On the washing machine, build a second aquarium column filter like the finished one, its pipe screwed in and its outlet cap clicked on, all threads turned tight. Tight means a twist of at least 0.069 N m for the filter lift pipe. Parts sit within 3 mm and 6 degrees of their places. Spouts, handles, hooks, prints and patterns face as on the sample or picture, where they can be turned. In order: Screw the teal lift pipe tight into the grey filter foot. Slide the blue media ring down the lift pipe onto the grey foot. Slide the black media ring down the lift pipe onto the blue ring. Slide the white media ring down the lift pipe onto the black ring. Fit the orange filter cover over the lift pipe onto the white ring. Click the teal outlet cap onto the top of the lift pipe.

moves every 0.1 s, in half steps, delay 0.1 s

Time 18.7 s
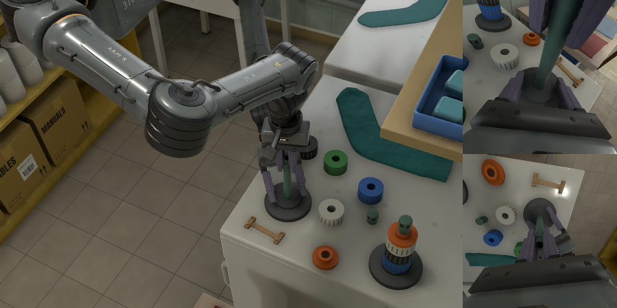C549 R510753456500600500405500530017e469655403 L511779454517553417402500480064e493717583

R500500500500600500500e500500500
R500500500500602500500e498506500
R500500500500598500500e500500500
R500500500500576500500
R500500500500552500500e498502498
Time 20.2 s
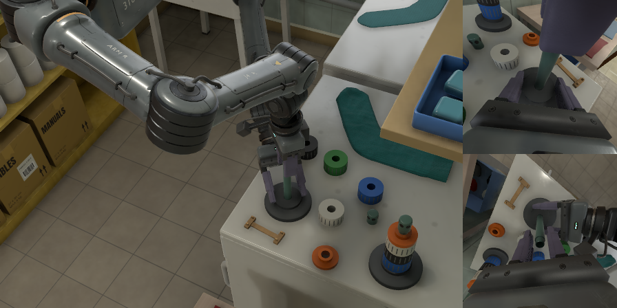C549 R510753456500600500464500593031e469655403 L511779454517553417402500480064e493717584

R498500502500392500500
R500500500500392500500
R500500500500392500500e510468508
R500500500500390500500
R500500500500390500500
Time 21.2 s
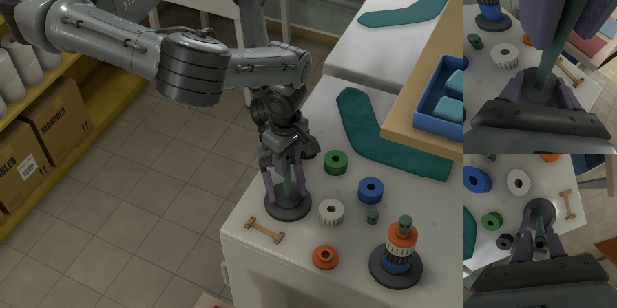C549 R510753456500600500435500424031e476638409 L511779454517553417402500480064e493717584

R498500500500392500500e500496498
R500500500500390500500e498502494
R500500500500392500500e500502500
R500500502500392500500e500500498
R500500500500392500500e500500500
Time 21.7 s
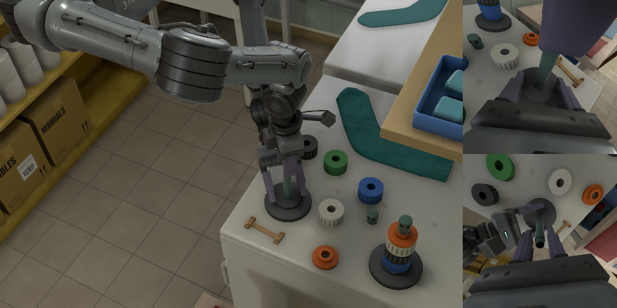C549 R510753456500600500533500406031e476637410 L511779454517553417402500480064e493717583

R500500500500392500500e498504494
R500500500500392500500e500498498
R500500500500392500500e500498498
R500502500500394500482e500500498
R498502500500414500500
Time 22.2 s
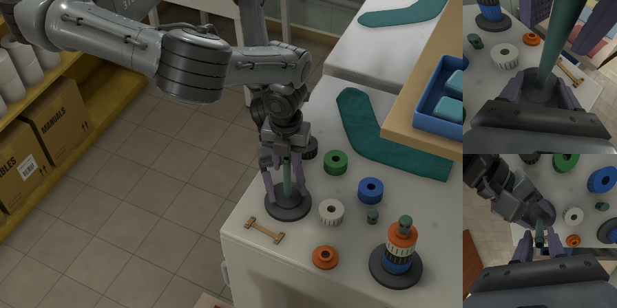C549 R510753456500600500598500480031e476637410 L511779454517553417402500480064e493717583

R498500500500438500500e500496498
R500498500500468500500e496508492
R500500500500498500500
R500502500500526500500e496516492
R500502500500548500500
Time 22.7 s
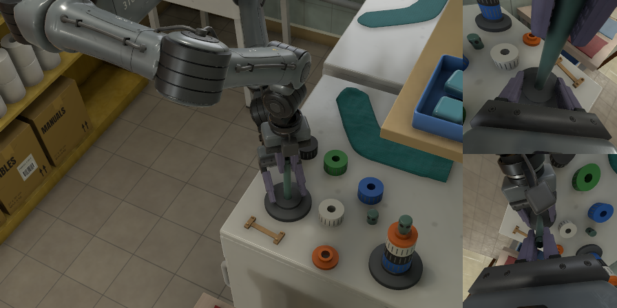C549 R510753456500600500599500514017e476638409 L511779454517553417402500480064e493717583

R500502500500574500500
R500502500500596500500
R500502500500606500500
R500502500500606500500
R500502500500606500500
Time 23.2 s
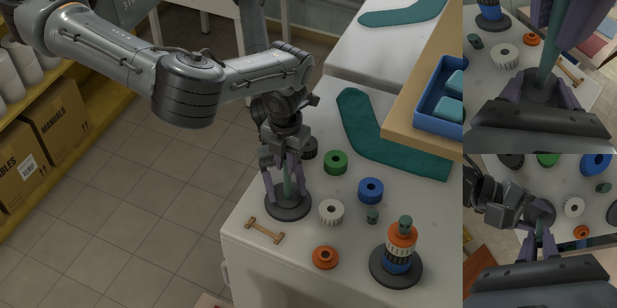C549 R510753456500600500578500438017e473645406 L511779454517553417402500480064e493717584

R500500500502606500500
R500500500502606500500e492514492
R500500500500606500500
R500500500500606500500
R500500500502606500500
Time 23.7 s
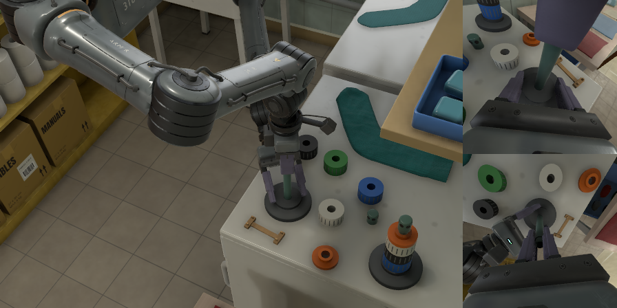C549 R510753456500600499489499401017e471651404 L511779454517553417402500480064e493718584

R500500500502604500500e492518496
R500500500500604500500e496508498
R500500500500606500500e500498500
R500500500500606500500e500500500
R500500502500606500500e502494500
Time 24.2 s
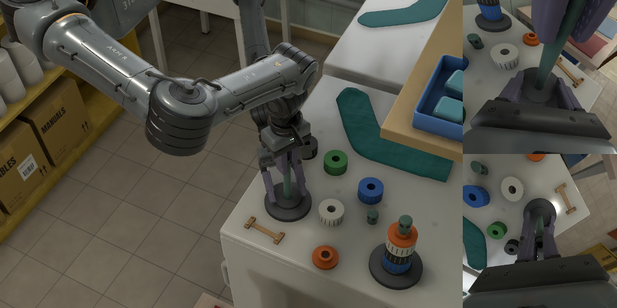C549 R510753456500600500410500456017e469655403 L511779454517553417402500480064e493717583

R500500500500606500500e500502500
R500500500500606500500e500500500
R500500500500606498500e498500498
R500500500500604498500e498502498
R500500500500604500500e502498502
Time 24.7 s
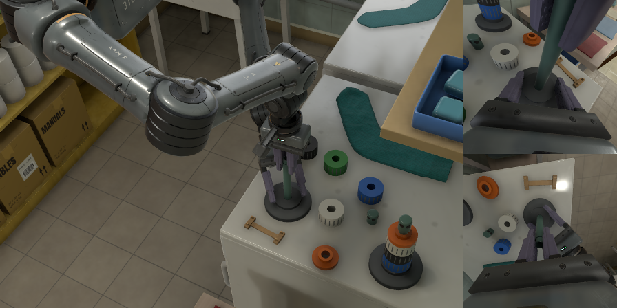C549 R510753456500600500415500553017e469655403 L511779454517553417402500480064e493717584

R500500500500606500500
R500500500500602498500e500498500
R500500500500580498500e502492500
R500500500500554500500
R500500500500528500500
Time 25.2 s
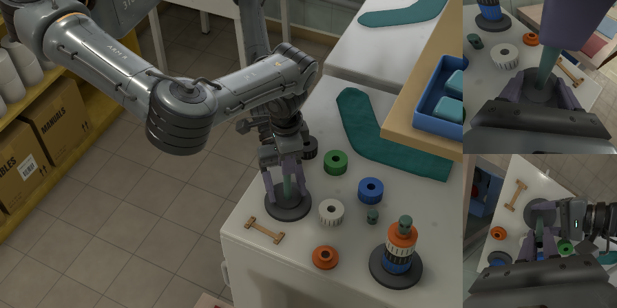C549 R510753456500600500486500599017e469655403 L511779454517553417402500480064e493717583

hold
hold
R500500500500500498514
R500500500500498498500
R500500500500492500500
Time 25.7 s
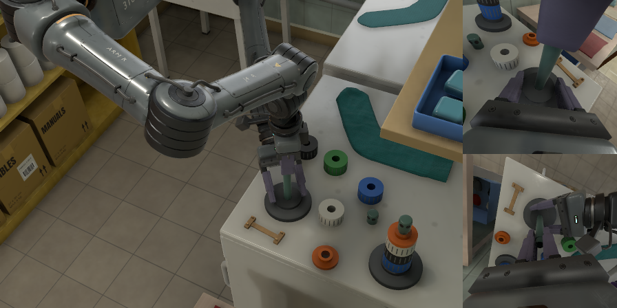C549 R510753456500600500493500600017e468656403 L511779454517553417402500480064e493717583

R500500500500482500500
R500500500500446500500e508482504
R500500502500410500500
R500500500500394500500
R498500500500392500500e510470506
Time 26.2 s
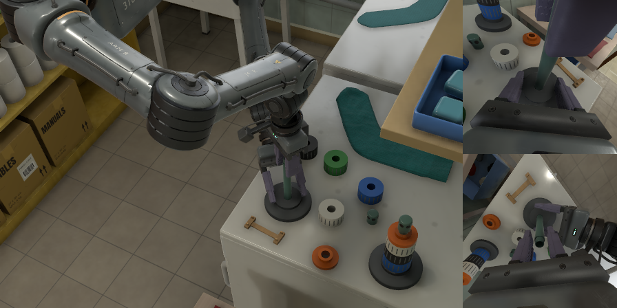C549 R510754456500600500446500584031e470653404 L511779454517553417402500480064e493717584

R500500500500392500500
R500500500500392500500
R500500500500390500500e512468512
R500500500500392500500
R500500500500392500500e513468514
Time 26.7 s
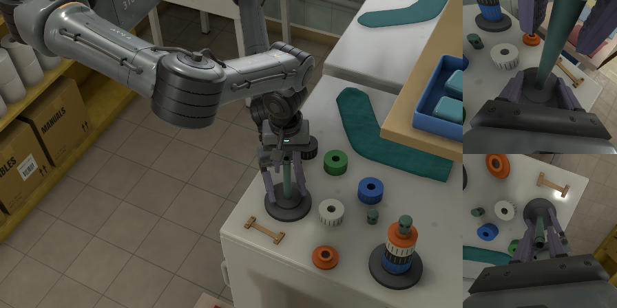C549 R510753456500600500400500496031e473645406 L511779454517553417402500480064e493717583

R498500500500392500500
R498498500500392500500e511468514
R500498500500390500500e506482508
R500500500500392500500
R500502500500392500500e500502498
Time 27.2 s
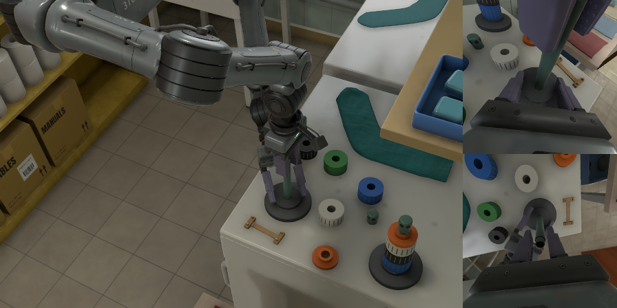C549 R510753456500600500453500412031e476637409 L511779454517553417402500480064e493717583

R500500500500390500500e498506496
R498500500500392500500e500500500
R500500500500392500500e500500500
R500502500500392500500e500500498
R498500500500392500500e500500500
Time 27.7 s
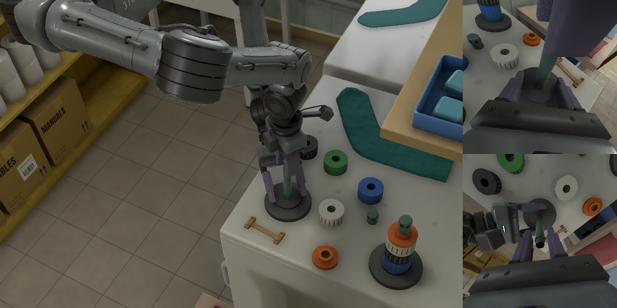C549 R510754456500600500551500414031e476637410 L511779454517553417402500480064e493717583

R500500500500390500500e502496504
R500502500500390500500e500498498
R500500500500396500482e500500500
R500498500500414500500e500498500
R500500500500438500500e496508494 Le502500498
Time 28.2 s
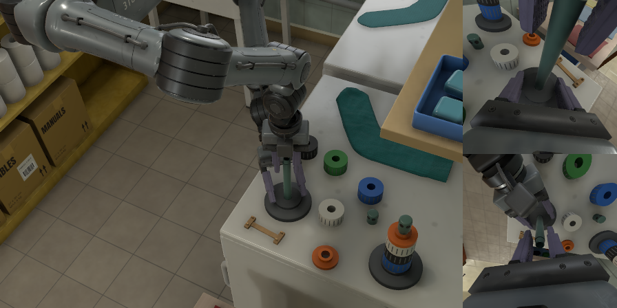C549 R510754456500600500600500497031e476637410 L511779454517553417402500480064e493717584

R500500500500470500500
R500500500500498500500
R500500500500524500500
R500500500500548500500
R500500500500576500500
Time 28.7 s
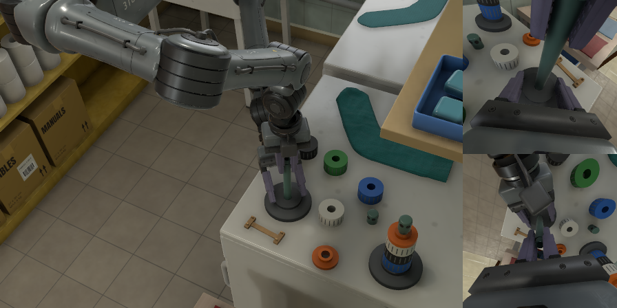C549 R510754456500600500600500505017e475639409 L511779454517553417402500480064e494717584

R500500500500596500500
R500500500500602500500
R500500500502604500500
R500500500502606500500
R500500500500606500500
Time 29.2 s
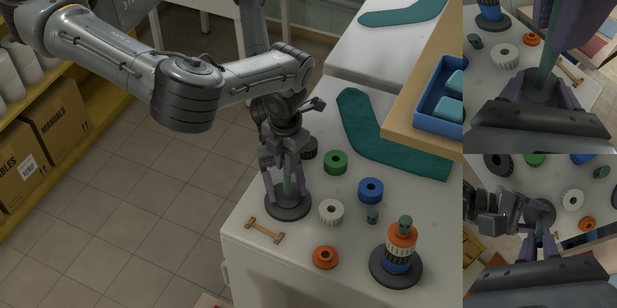C549 R510754456500600500564500423017e472646405 L511779454517553417402500480064e494717584

R500500500502606500500e494518496
R500500500502604500500
R500500502500604500500
R500500502500606500500
R500500500502606500500e490522494
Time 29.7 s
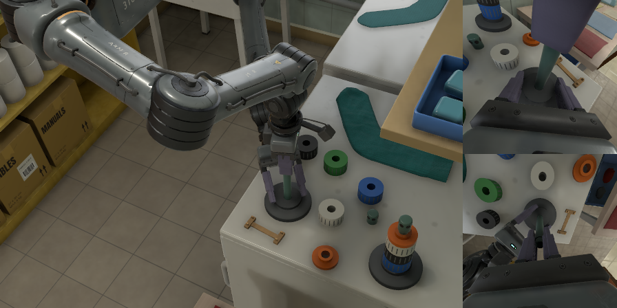C549 R510754456500600500469499405017e470653404 L511779454517553417402500480064e494717583

R500500500502604500500e496510498
R500500500500606500500e502492500
R500500500500606500500
R500500502500604500500e500502500
R500500500500606498500e500496498
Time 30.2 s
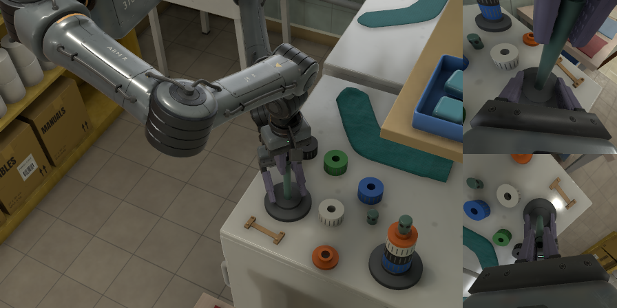C549 R510754456500600500403500475017e469656403 L511779454517553417402500480064e494717583

R500500500500606498500e498500498
R500500500500606500500e500498500
R500500500500604500500
R500500500500604500500e500496498
R500500500500606500500
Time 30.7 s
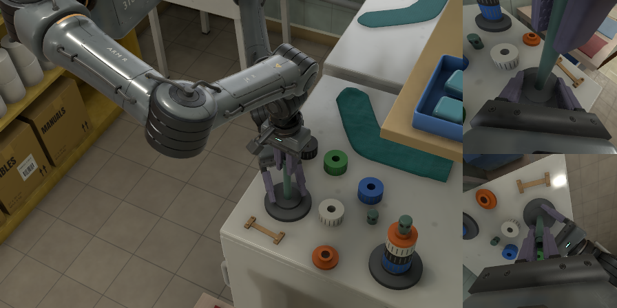C549 R510754456500600500427500568017e469657403 L511779454517553417402500480064e494717583

R500500500500602500500e502492500
R500500500500580498500
R500500500500554500500e500500500
R500500500500528500500
hold
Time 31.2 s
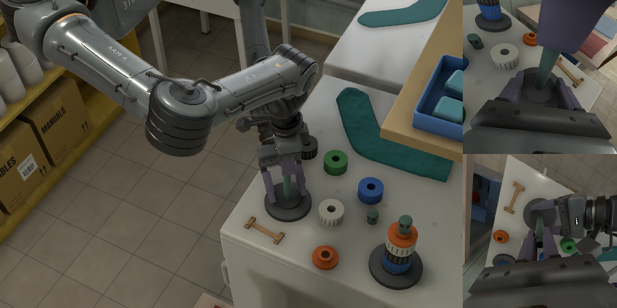C549 R510754456500600500492500600017e469656403 L511779454517553417402500480064e494717583

R500498500500502500500
hold
hold
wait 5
R500498500500498500514
R500498500500496500500
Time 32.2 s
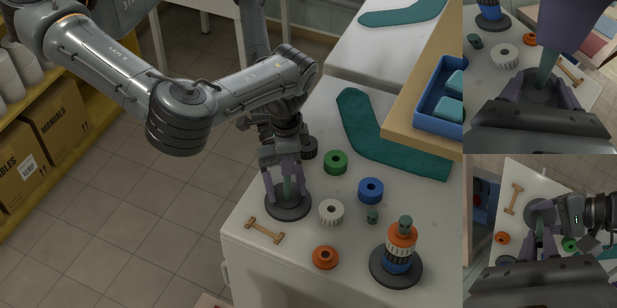C549 R510754456500600500494500600017e469656403 L511779454517553417402500480064e494717583

R500498500500492500500
R500498500500482500500
R498498500500446500500
R498500500500410500500
R500500500500396500500e512472508
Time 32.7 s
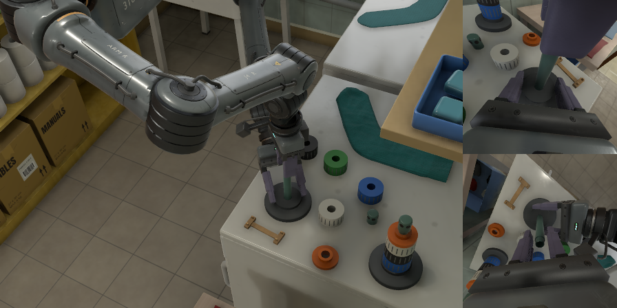C549 R510753456500600500464500593031e469654403 L511779454517553417402500480064e494717583

R500500500500392500500
R500500500500392500500e510468506
R498500502500392500500
R500500502500390500500e512466512
R500500500500390500500
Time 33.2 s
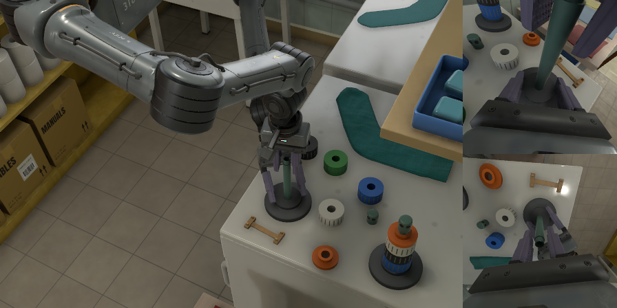C549 R510754456500600500401500517031e472647405 L511779454517553417402500480064e494718584

R500500500500392500500
R498500500500392500500e515468513
R498500500500392500500
R500500500500392500500e506486506
R500500500500392500500e502494502
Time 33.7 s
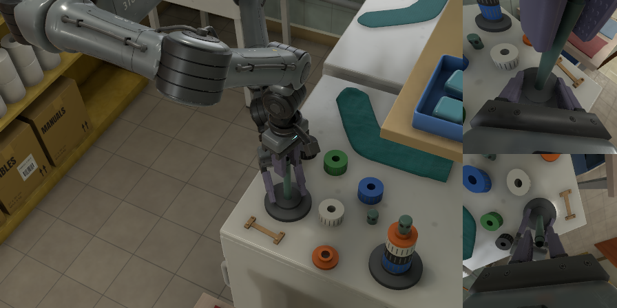C549 R510754456500600500436500423031e476638409 L511779454517553417402500480064e494717583

R500500500500392500500e500498498
R500500500500392500500e500500498
R500500500500392500500e500498498
R500500500500392500500e500502496
R500500500500392500500e500500498
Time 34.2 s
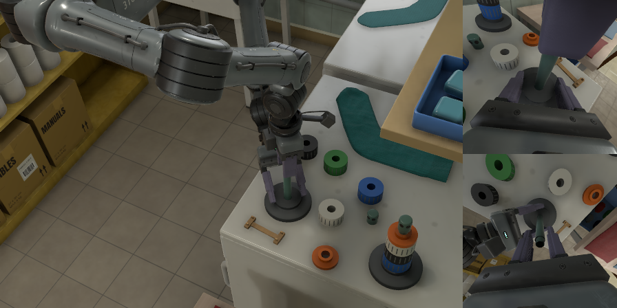C549 R510754456500600500533500406031e476637410 L511779454517553417402500480064e494717583

R500500500500392500500e500500498
R500500500500390500500e498504496
R498500500500390500500e500496498
R500500500500396500480e500500498
R500500500500416500500
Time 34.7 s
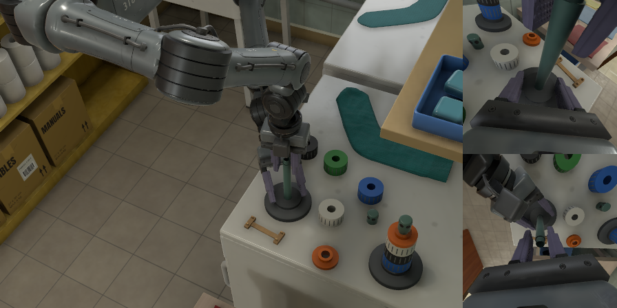C549 R510753456500600500598500480031e476637409 L511779454517553417402500480064e494717584

R498502500500440500500e502496504
R500500500500468500500
R500500500500496500500
R500498500500524500500
R500498500500550500500
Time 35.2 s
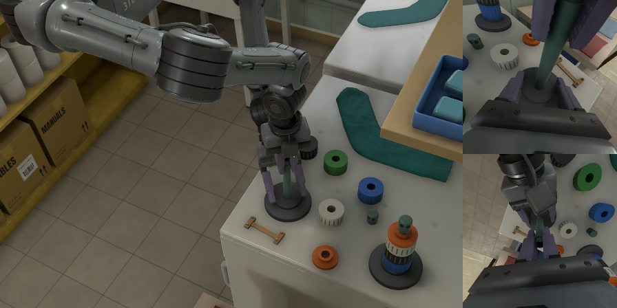C549 R510754456500600500599500514017e476637410 L511779454517553417402500480064e494717584

R500498500500578500500
R500498500500598500500
R500498500500606500500
R500498500500608500500
R500498500500610500500
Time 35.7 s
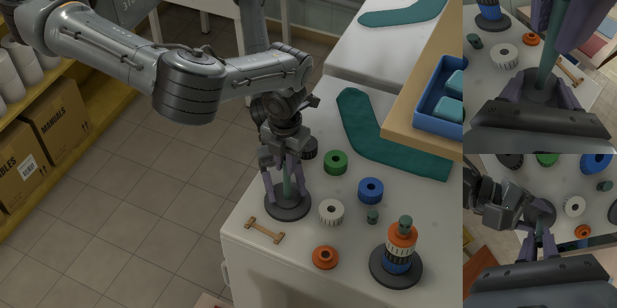C549 R510754456500600500577500436017e474644406 L510779454517553417402500480064e494717584

R500498500500608500500
R500498500500608500500
R500498500500608500500e490520492
R500498500500610500500
R502498500500610500500
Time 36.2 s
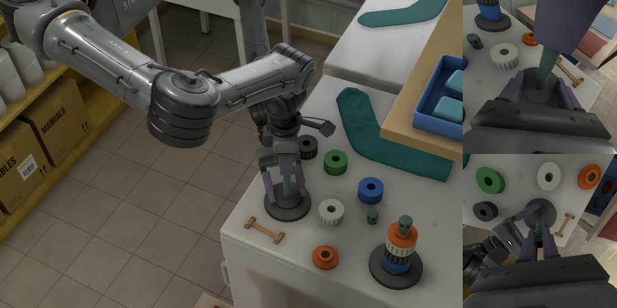C549 R510754456500600500484500401017e470652404 L510779454517553417402500480064e494717584

R502498500500608500500e492520496
R500498500500608500500e498502498
R500498500500608500500e500500500
R500498500500610500500e502494500
R500498500500610500500
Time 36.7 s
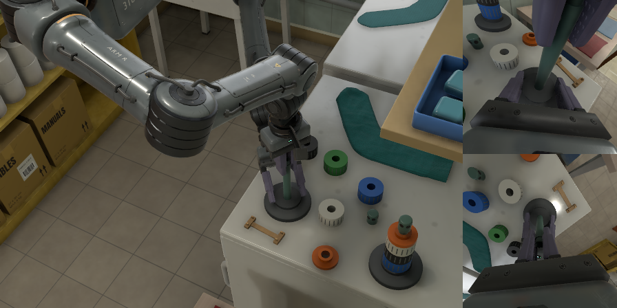C549 R510754456500600500407500464017e469656403 L510779454517553417402500480064e494717583

R500498500500608500500e500498500
R500498500500608500500e502496502
R500498500500610500500e502492500
R500498500500608500500
R500498500500608500500e500500500
